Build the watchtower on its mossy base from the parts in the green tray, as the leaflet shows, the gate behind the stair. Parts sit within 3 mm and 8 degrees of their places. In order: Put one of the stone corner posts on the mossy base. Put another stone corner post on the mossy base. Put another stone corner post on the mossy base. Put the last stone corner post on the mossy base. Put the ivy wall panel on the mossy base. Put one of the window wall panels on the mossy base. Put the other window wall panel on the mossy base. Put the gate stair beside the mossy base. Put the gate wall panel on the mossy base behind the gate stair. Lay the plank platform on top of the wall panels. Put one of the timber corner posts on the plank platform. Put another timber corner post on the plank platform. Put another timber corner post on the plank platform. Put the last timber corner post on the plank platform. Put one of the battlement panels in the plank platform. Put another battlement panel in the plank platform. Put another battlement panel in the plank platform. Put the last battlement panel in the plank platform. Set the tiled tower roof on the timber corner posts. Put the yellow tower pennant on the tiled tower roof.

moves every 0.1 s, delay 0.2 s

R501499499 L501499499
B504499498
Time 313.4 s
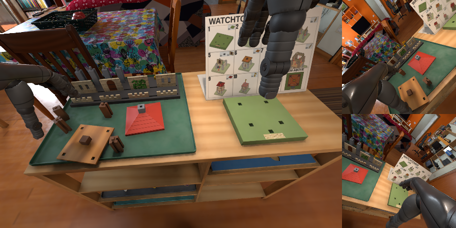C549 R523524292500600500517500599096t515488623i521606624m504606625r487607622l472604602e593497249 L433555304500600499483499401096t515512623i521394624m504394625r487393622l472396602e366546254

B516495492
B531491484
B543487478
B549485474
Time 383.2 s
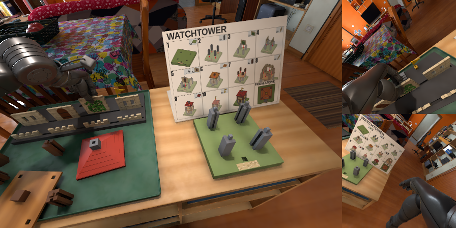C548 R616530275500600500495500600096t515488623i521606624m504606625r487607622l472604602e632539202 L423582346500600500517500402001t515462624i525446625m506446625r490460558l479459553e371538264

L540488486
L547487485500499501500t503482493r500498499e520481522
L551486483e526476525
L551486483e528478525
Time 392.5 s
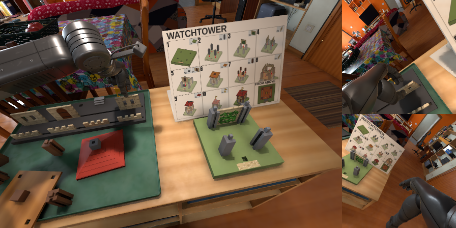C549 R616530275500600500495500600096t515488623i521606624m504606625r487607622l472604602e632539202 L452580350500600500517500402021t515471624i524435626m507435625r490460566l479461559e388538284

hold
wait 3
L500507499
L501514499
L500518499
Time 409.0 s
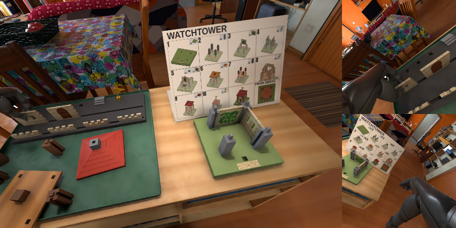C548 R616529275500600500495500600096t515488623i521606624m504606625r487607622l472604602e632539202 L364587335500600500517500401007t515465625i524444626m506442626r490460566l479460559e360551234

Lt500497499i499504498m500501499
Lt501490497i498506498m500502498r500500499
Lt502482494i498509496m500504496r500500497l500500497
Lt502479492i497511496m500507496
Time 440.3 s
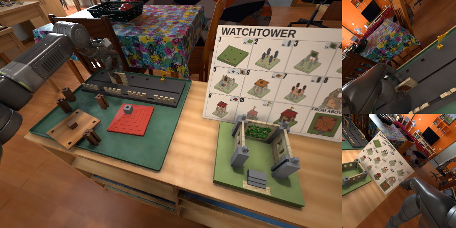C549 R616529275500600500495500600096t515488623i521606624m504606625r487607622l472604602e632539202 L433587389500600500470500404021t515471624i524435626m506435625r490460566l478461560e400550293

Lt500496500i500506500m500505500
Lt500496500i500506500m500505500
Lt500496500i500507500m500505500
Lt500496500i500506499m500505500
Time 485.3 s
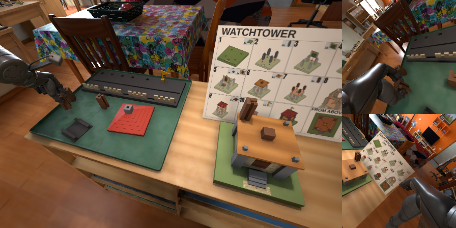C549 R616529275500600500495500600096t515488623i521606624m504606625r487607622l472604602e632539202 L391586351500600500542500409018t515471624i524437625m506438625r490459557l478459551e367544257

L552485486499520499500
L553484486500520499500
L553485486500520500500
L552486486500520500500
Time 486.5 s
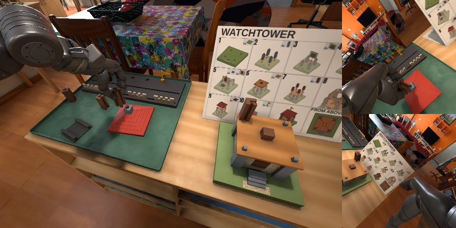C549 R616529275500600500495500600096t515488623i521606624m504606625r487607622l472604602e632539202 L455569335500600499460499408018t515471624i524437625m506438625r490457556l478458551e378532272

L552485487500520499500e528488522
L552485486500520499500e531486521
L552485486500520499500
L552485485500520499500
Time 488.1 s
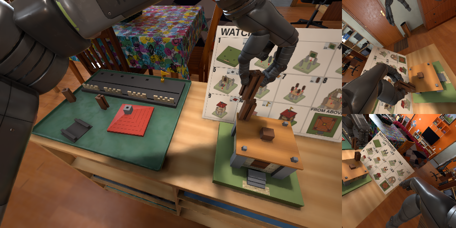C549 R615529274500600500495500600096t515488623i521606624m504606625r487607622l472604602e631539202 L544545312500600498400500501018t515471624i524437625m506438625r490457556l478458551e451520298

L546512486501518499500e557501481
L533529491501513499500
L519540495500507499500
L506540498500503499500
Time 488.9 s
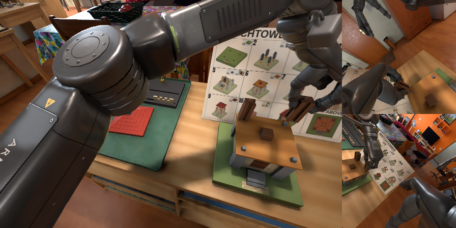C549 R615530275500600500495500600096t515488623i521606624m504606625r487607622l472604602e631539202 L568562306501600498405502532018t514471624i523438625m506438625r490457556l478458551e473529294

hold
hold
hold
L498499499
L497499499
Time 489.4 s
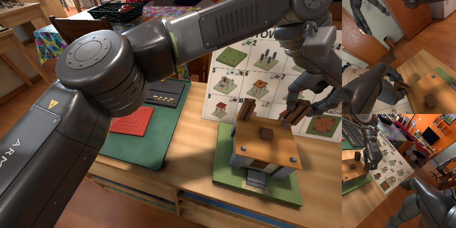C548 R615530275500600500495500600096t515488623i521606624m504606625r487607622l472604602e631539202 L568563306501600498405502532018t514471624i523438625m506438625r490457556l478458551e473529295

hold
hold
hold
Lt502483495r500502501
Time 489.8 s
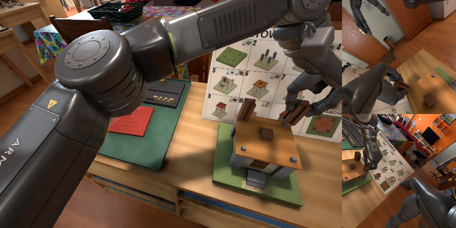C548 R615530275500600500495500600096t515488623i521606624m504606625r487607622l472604602e631539202 L568563306501600498405502532018t514471624i523438625m506438625r490459557l478458551e472529295

L498498499
hold
Lr500502501
hold
Lr500502501
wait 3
L499500499
L499500500500499500500
L499502500
L498503500500499500500
L498505499e500499500
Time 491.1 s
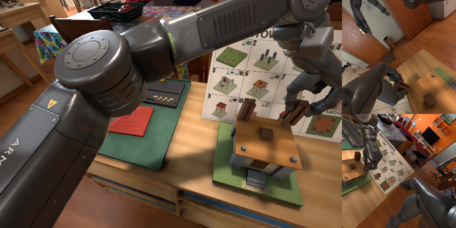C548 R615530275500600500495500600096t515488623i521606624m504606625r487607622l472604602e631539202 L568563307501600498405502531018t514471624i523438625m506438625r490461558l478459551e472530295

L499505499
L499504499
L499504499
L498505499
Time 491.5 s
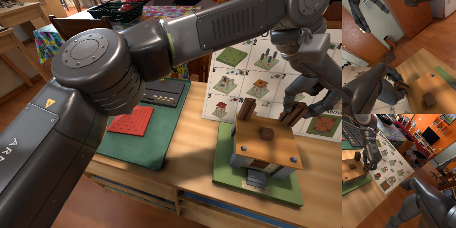C549 R615529275500600500495500600096t515488623i521606624m504606625r487607622l472604602e631539202 L568565307501600498405502531018t514471624i523438625m506438625r490461558l478459551e472529295

L499505499
hold
L499499499
hold
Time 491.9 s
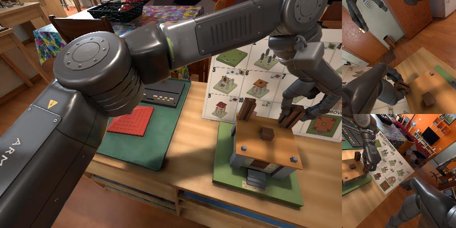C549 R615529275500600500495500600096t515488623i521606624m504606625r487607622l472604602e631539202 L567568306501600498405502531018t514471624i523438625m506438625r490461558l478459551e471530296

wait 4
L499498499t502485496i499509498m500508497r500501501
Lt501493499i499504499m500504499
L499497499t500501500i500499500m500499500r500499500
Lr500499499
L499497499t500501500i500498500m500498500
L498495499t500501500i500498500m500498500
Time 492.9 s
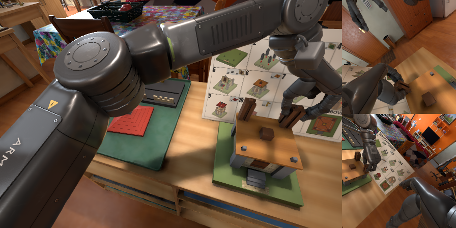C549 R615529275500600500495500600096t515488623i521606624m504606625r487607622l472604602e631539202 L568567306501600498405502531020t514472624i523437626m506437626r490462558l478459551e471530295

L498484499t500503500i500496500m500496500
L495472501500498500500t501509500i500491500m500491500r500500502l500500503
L485462504500495500500t501507500r500499505l500501503
L472459508500492500500t501504500l501502506e477476500
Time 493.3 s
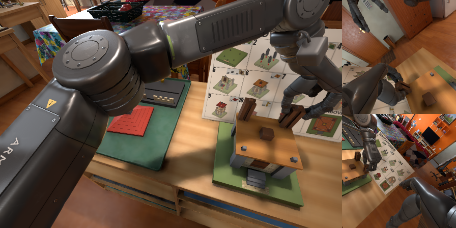C549 R615529275500600500495500600096t515488623i521606624m504606625r487607622l472604602e631539202 L567565306501600498405502531024t514474624i523435626m506434626r490461558l478459551e472529295

L458470512500487500500r500500503e459478506
L450486515500484500500r500500502l500500503e446484508
L445501518500482500500r500500502l500500502
L445505518500482501500l500500502
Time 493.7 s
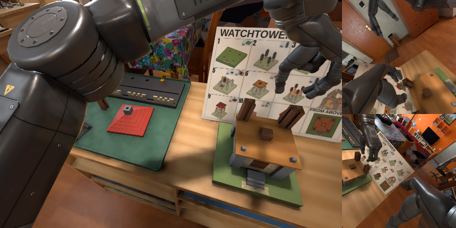C548 R615529275500600500495500600096t515488623i521606624m504606625r487607622l472604602e631539202 L558551310501600498402502520039t515480624i523427626m506427626r490461562l479460556e462521296

L446508517500483501500r500500502
L446508517500483501500r500499502e447498496
L445509517500482500500e448497492
L445508517500482501500e452497489
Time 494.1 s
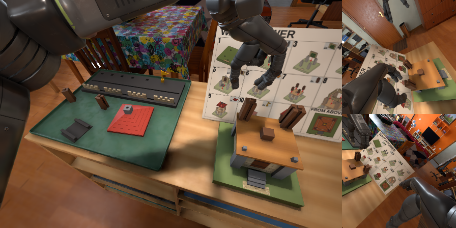C549 R615529275500600500495500600096t515488623i521606624m504606625r487607622l472604602e631539202 L536552317501600498400501495039t515480624i523427626m506427626r490461565l479460559e438518298

L445509517500482501500e456500488
L446508517500483501500e458503487
L446508517500483500500e459504485
L445507517500483500500e463502483
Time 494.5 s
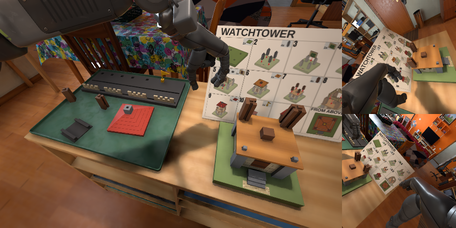C549 R616529275500600500495500600096t515488623i521606624m504606625r487607622l472604602e631539202 L511556325501600499406501466039t515480624i523427626m506426626r490460566l479460559e412517292

L445508517500482501500
L446509517500482501500
L446509518500482501500
L446508517500483501500e472509482
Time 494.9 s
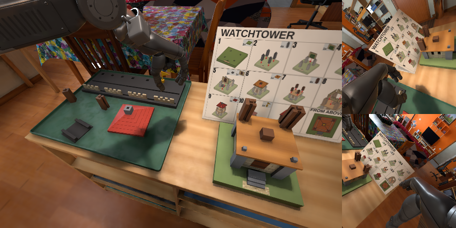C548 R616529275500600500495500600096t515488623i521606624m504606625r487607622l472604602e632539202 L492560332501600499415500447039t515480624i523427626m506426626r490460566l479460559e400519287

L445508517500483501500e475508482
L445508517500482501500e477508482
L445508518500482500500e478511483
L445508518500482500500e480510483
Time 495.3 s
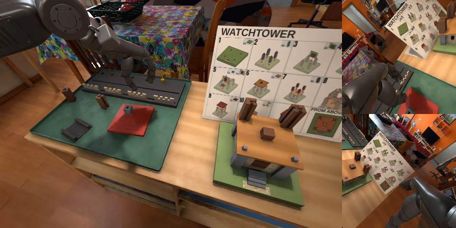C549 R616529275500600500495500600096t515488623i521606624m504606625r487607622l472604602e632539202 L467564340500600499433499425039t515480624i523427626m506426626r490460566l479460559e386524277

L445509518501482501500
L445508517501482501500
L446509517500482501500
L446508517500482500500
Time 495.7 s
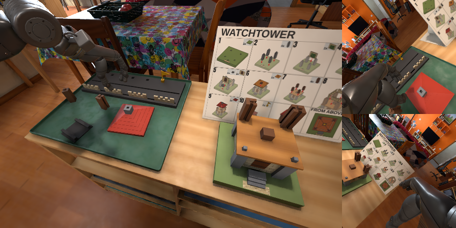C549 R616529275500600500495500600096t515488623i521606624m504606625r487607622l472604602e632539202 L448568347501600499452500412039t515480624i523427626m506426626r490460566l479460559e380527272

L446508517500483501500e492506491
L446508517500483501500e494505493
L446508518501482501500e495506495
L446509517501482500500e497505498
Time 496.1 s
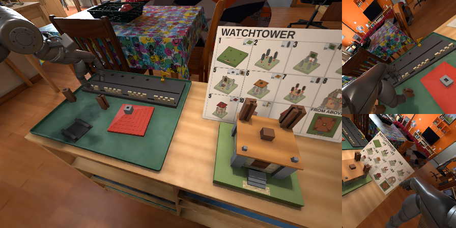C549 R616529275500600500495500600096t515488623i521606624m504606625r487607622l472604602e632539202 L426572355501600499475499403039t515480624i523427626m506426626r490460566l479460559e375532267

L446508517501482500500
L446509517500482501500
L449510516500483501500
L453510515501484501500
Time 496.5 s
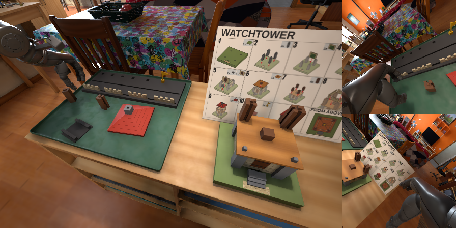C548 R616529275500600500495500600096t515488623i521606624m504606625r487607622l472604602e632539202 L404576362501600499501499400039t515480624i523427626m506426626r490460566l479460559e373534265

L464511511501488501500
L476511508501492501500
L489507504
L497502501500499500500
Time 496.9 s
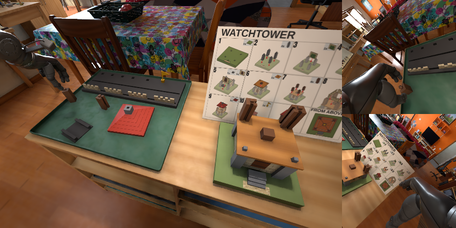C549 R616529275500600500495500600096t515488623i521606624m504606625r487607622l472604602e632539202 L385581368500600499522499403039t515480624i523427626m506426626r490460566l479460559e374536267

L500498499
hold
hold
hold
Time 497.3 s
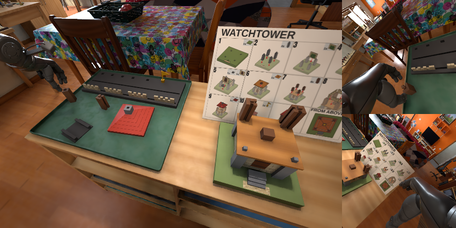C549 R616529275500600500495500600096t515488623i521606624m504606625r487607622l472604602e632539202 L382583370500600499526499403039t515480624i523427626m506426626r490460566l479460559e374537268

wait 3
L502499499e501497501
Le501497501
hold
hold
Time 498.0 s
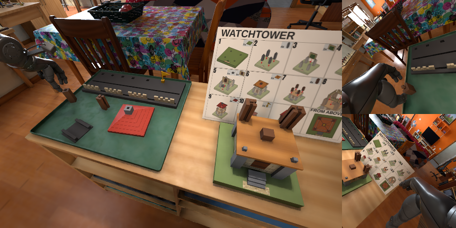C548 R616530275500600500495500600096t515488623i521606624m504606625r487607622l472604602e632540202 L382583370500600499525500403039t515480624i523427626m506426626r490460566l479460559e374537268

hold
hold
L500508499501499500500
L500519499
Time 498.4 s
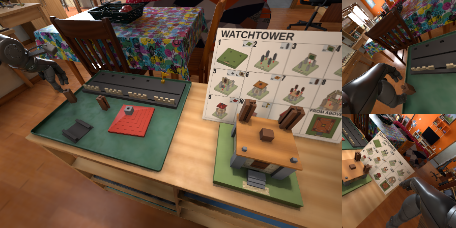C548 R616530275500600500495500600096t515488623i521606624m504606625r487607622l472604602e632540202 L382584370500600499525499403039t515480624i523427626m506426626r490460566l479460559e375537269

L500525499
L500521499
L500513499
hold
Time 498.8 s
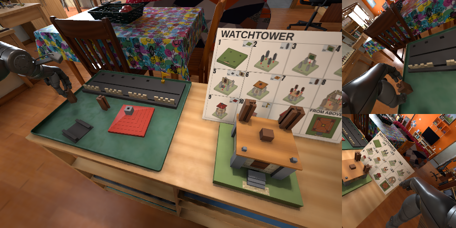C548 R616530275500600500495500600096t515488623i521606624m504606625r487607622l472604602e632540202 L382592370500600500526500404039t515480624i523427626m506426626r490460566l479460559e374540269

hold
hold
Lt500494500i500507500m500506500
Lt500489500i500513500m500512500
Lt500488500m500512500
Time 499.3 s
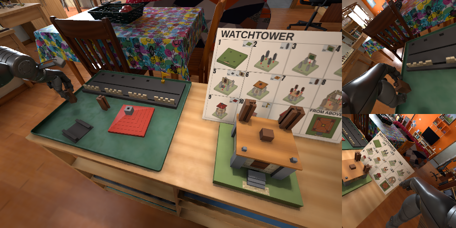C548 R616530275500600500495500600096t515488623i521606624m504606625r487607622l472604602e632540202 L382594370500600500526500404039t515480624i523427626m506426626r490460566l479460559e374540269

Lt500494500m500506499
Lt500498499i500503499
Lt501491497i499506498m500505497r500500498l500500499
Lt502483495i499509497m500508497r500500497l500500497
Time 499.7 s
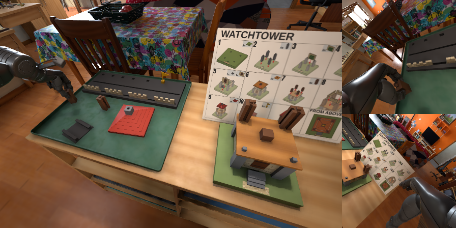C548 R616530275500600500495500600096t515488623i521606624m504606625r487607622l472604602e632540202 L382594370500600500526500404021t515473625i524437626m506436626r490460566l479460559e374540269

Lt502481494i499509497m500508497
L500495499t502481494i499510497m500509497r500500497l501499498
L500490499r500500497l501499498
L500486499i498511497l501499498
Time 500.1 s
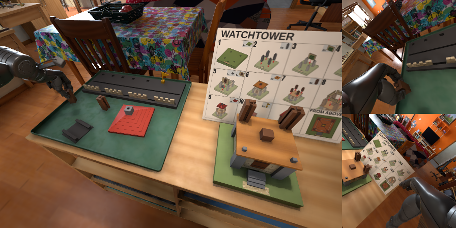C548 R616530275500600500495500600096t515488623i521606624m504606625r487607622l472604602e632540202 L382594370500600500526500404019t515472624i524438626m506437625r490460564l478460557e374540269

L500486499r500500497l500500498
L500488499
Lr500499497l500500498e501495501
hold
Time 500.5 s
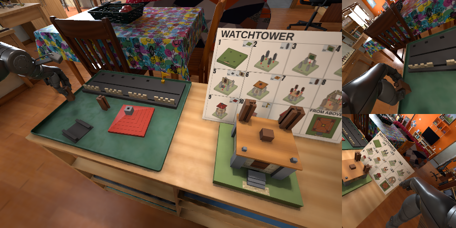C548 R616530275500600500495500600096t515488623i521606624m504606625r487607622l472604602e632540202 L382590370500600500526500404019t515471624i524438626m507437625r490460561l479459554e374539268

hold
Lr499499498l500499498
L501497499
L505485497
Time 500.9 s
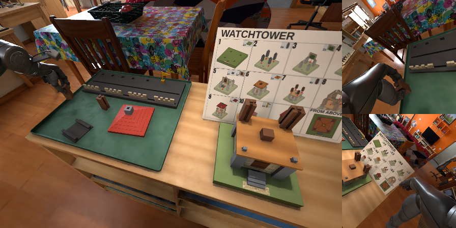C548 R616530275500600500495500600096t515488623i521606624m504606625r487607622l472604602e632539202 L382588370500600500526500404019t515471624i524438626m507437625r490459557l479459552e374538268

L512472493500501500500r500498499
L526468486500502500500
L540473480500503500500
L549482476500504500500e498492493
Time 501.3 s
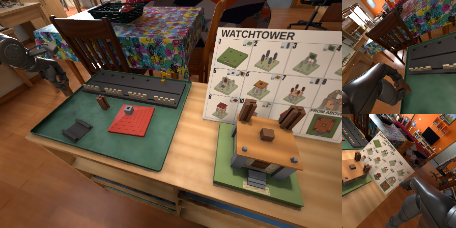C548 R616530275500600500495500600096t515488623i521606624m504606625r487607622l472604602e632539202 L386581368500600500526500403019t515471624i524438626m507437625r490458556l478458551e374536267

L551489474500505500500e499492495
L553493474500505499500e501492498
L553494474500504499500
L553494474500504499500
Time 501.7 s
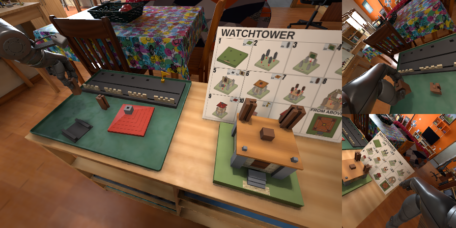C549 R616529275500600500495500600096t515488623i521606624m504606625r487607622l472604602e632539202 L408574357500600501519501402019t515471624i524438626m507437625r490457556l478458551e373532264

L552494474499505500500
L553494474499505500500
L553495474500505499500e513485511
L553495474500505499500e516483513
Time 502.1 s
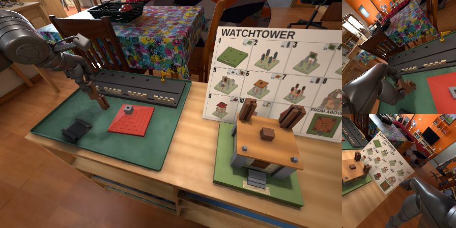C549 R616529275500600500495500600096t515488623i521606624m504606625r487607622l472604602e632539202 L427572348500600501514501401019t515471624i524438626m507437625r490457556l478458551e374530266

L552494474500505499500e519482515
L553493473500505499500e522482517
L553494473500504499500e526480518
L552495474499504500500e529480519
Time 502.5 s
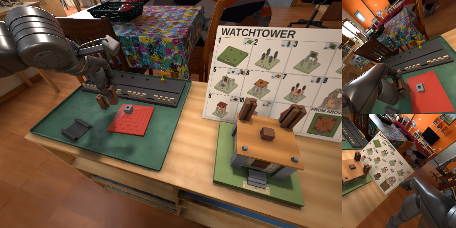C549 R616529275500600500495500600096t515488623i521606624m504606625r487607622l472604602e632539202 L449570337501600501507501400019t515471624i524438626m507437625r490457556l478458551e380524271

L553494474500505500500e533479519
L553494474500505499500t503481494i498511496e536480518
L551494474500505499500e538480516
L551494474500505499500e542481515
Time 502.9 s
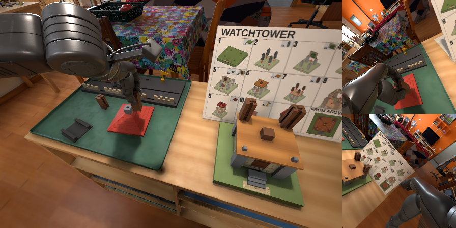C549 R616529275500600500495500600096t515488623i521606624m504606625r487607622l472604602e632539202 L471568327501600501501501400019t515471624i524438626m507437625r490457556l478458551e392515278

L552494474500505499500e545482514
L552495474500504499500e547485513
L551495475500504499500e548486510
L551494474500505499500e549487506
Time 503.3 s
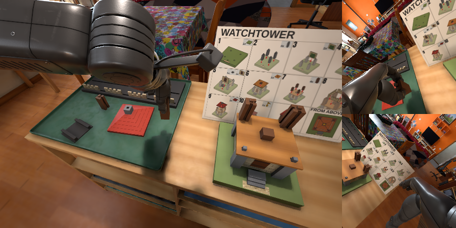C548 R616529275500600500495500600096t515488623i521606624m504606625r487607622l472604602e632539202 L492566317501600501494501400019t516472624i524438626m507438625r490457556l478458551e409507284

L551494474500505499500e551488503
L552494474500505499500e552491501
L552494474500504499500e552492498
L551494474500505500500
